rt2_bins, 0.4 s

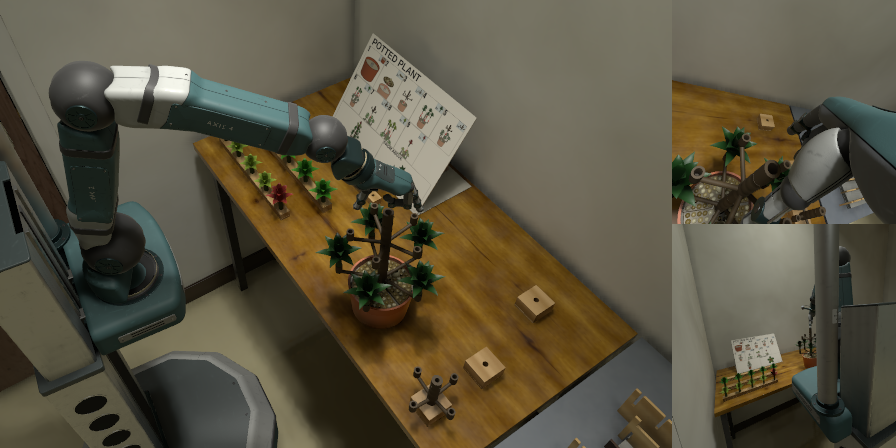R 546 -177 1102, 8 10 -99, 85 -53 1, 71, tips 15 -12 123, 15 105 124, 6 43 77. Base. Camera 104 -806 1976, 29 56 -77, 88 -47 0

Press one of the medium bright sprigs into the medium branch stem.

0 130 142 140 126 129 137 135 128 144 129 128 114 129 128 128 128 128 128 128
